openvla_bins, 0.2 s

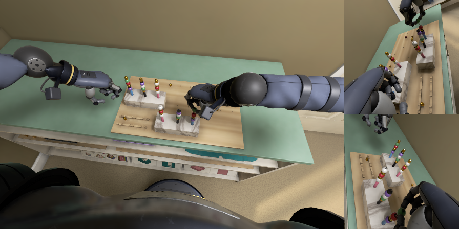R 79 -13 533, -5 54 84, -61 -69 40, 4, tips 18 33 106, 18 59 108, 6 45 63, -10 42 56, -22 41 51. L -226 -50 548, 3 55 83, -89 40 -23, 11, tips 18 -29 106, 18 -65 108, 6 -43 74, -10 -41 66, -22 -39 60. Base. Head 8 60. Camera 610, 0 -50 -86

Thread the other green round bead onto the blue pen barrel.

130 134 136 128 128 128 0 128 128 128 128 128 128 128 128 128 128 128 128 128 128 128 128 128 128 128 128 128 28 128 128 128 128 128 128 128 128 128 128 128 128 128 128 128 128 128 128 128 128
